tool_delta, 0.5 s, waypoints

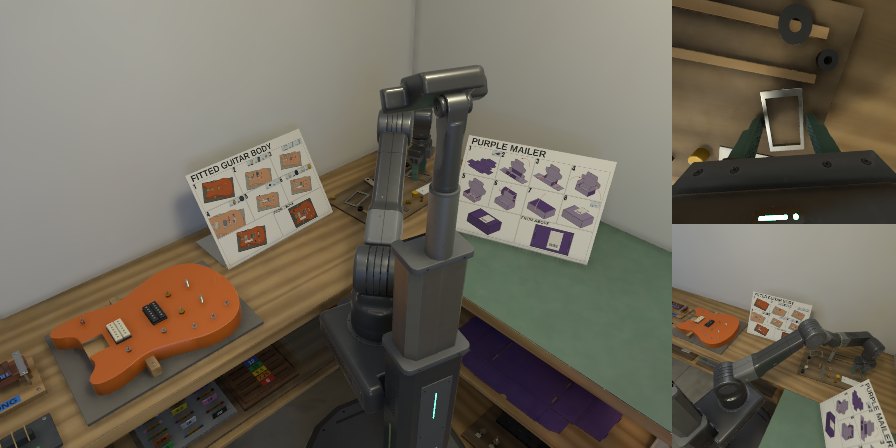R 266 986 1662, 0 100 0, 52 0 85, 58. Base. Camera 1869, -2 59 81, 100 4 0

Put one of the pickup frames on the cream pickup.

R500500502500500500460
